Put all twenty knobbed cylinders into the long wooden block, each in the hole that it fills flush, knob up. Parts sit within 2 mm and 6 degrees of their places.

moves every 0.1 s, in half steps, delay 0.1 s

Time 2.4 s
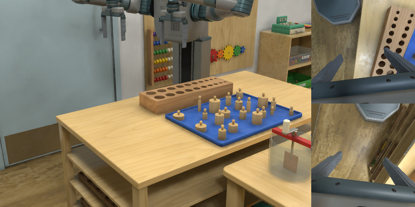C522 R442614787500600500578500438128e388558851 L522615741500600500578500438128e603561717

B499509484
hold
hold
hold
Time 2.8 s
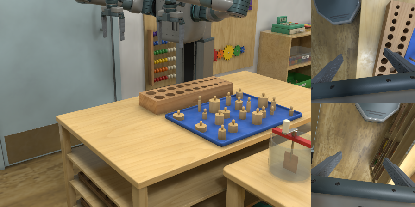C522 R441614789500600500576500435128e391558856 L520615740500600500576500435128e598561712

hold
hold
L516496479500500500460
L532496456500498500460
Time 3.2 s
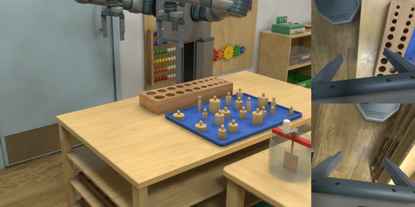C522 R441614789500600500576500435128e391558856 L520615739500600500576500435113e599561712

L550506428500492500460
L562520410500486500460
L567530402500482500460e582532520
L570536398498480501482
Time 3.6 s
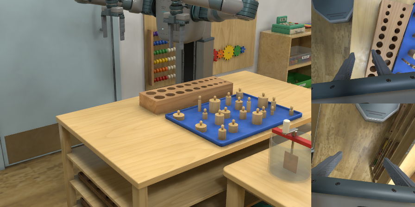C522 R441614789500600500576500435128e391558856 L530617725500600501580501440042e612566715

L569538399497480499500
L569540399497480499500
L569542399497480499500
L569542399497480499500
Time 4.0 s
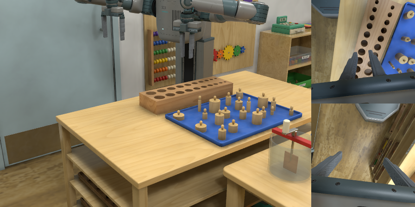C522 R441614789500600500576500435128e391558856 L540624709500600501586501449033e622570718

L567542400497480499500
L567542400497480499500
L567542400497480499500e524512512
L567542400498480501500e519508510
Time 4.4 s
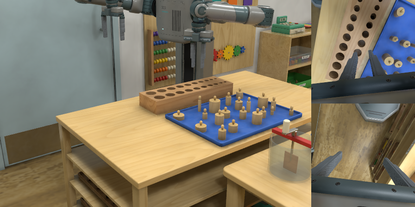C522 R442614789500600500576500435128e391558856 L552631691500600501592500460033e630575721

L567542400496480501500
L567544400497480499500
L567544400497478499500
L563544401497478499500
